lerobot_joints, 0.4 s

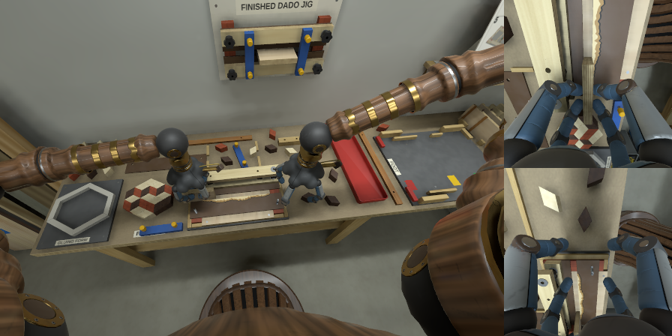R joints 50 104 -124 137 73 -57 -47, 448 -217 93, 0 0 -100, -70 71 0, 102, tips 0 -61 179, 60 0 179, 0 60 179, -61 0 179. L joints 52 75 -108 128 67 -86 124, 496 156 71, 0 0 -100, -71 -70 0, 27, tips 0 24 178, 24 -1 178, 2 -23 178, -23 1 178. Torso joints 441. Base. Camera 107 -9 783, 55 -7 -83, -13 -99 0
{"right_j1.pos": 50.0, "right_j2.pos": 103.7, "right_j3.pos": -124.0, "right_j4.pos": 137.0, "right_j5.pos": 73.4, "right_j6.pos": -56.9, "right_j7.pos": -46.6, "right_grip.pos": 52, "right_thumb_x.pos": 0.0, "right_thumb_y.pos": -60.9, "right_thumb_z.pos": 178.8, "right_index_x.pos": 60.4, "right_index_y.pos": 0.4, "right_index_z.pos": 178.7, "right_middle_x.pos": 0.0, "right_middle_y.pos": 60.5, "right_middle_z.pos": 178.9, "right_ring_x.pos": -60.6, "right_ring_y.pos": 0.2, "right_ring_z.pos": 179.0, "left_j1.pos": 51.5, "left_j2.pos": 75.2, "left_j3.pos": -107.6, "left_j4.pos": 127.9, "left_j5.pos": 67.1, "left_j6.pos": -85.8, "left_j7.pos": 124.1, "left_grip.pos": 14, "left_thumb_x.pos": 0.0, "left_thumb_y.pos": 24.0, "left_thumb_z.pos": 177.6, "left_index_x.pos": 23.6, "left_index_y.pos": -1.1, "left_index_z.pos": 177.6, "left_middle_x.pos": 1.8, "left_middle_y.pos": -22.9, "left_middle_z.pos": 178.1, "left_ring_x.pos": -22.8, "left_ring_y.pos": 1.4, "left_ring_z.pos": 177.9, "t1.pos": 441.0, "forward.pos": 0.0, "left.pos": 0.0, "turn_left.pos": 0.0}

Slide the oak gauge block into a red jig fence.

{"right_j1.pos": 45.1, "right_j2.pos": 101.2, "right_j3.pos": -123.6, "right_j4.pos": 135.7, "right_j5.pos": 72.5, "right_j6.pos": -58.7, "right_j7.pos": -42.1, "right_grip.pos": 52, "right_thumb_x.pos": 0.0, "right_thumb_y.pos": -60.6, "right_thumb_z.pos": 178.7, "right_index_x.pos": 60.2, "right_index_y.pos": 0.4, "right_index_z.pos": 178.7, "right_middle_x.pos": 0.0, "right_middle_y.pos": 60.3, "right_middle_z.pos": 178.8, "right_ring_x.pos": -60.5, "right_ring_y.pos": 0.2, "right_ring_z.pos": 178.9, "left_j1.pos": 51.4, "left_j2.pos": 77.2, "left_j3.pos": -104.7, "left_j4.pos": 129.0, "left_j5.pos": 70.5, "left_j6.pos": -87.1, "left_j7.pos": 121.1, "left_grip.pos": 18, "left_thumb_x.pos": 0.0, "left_thumb_y.pos": 29.6, "left_thumb_z.pos": 177.8, "left_index_x.pos": 29.8, "left_index_y.pos": -0.5, "left_index_z.pos": 177.7, "left_middle_x.pos": 1.1, "left_middle_y.pos": -29.0, "left_middle_z.pos": 178.2, "left_ring_x.pos": -28.8, "left_ring_y.pos": 0.7, "left_ring_z.pos": 178.1, "t1.pos": 441.6, "forward.pos": 0.0, "left.pos": 0.0, "turn_left.pos": 0.0}
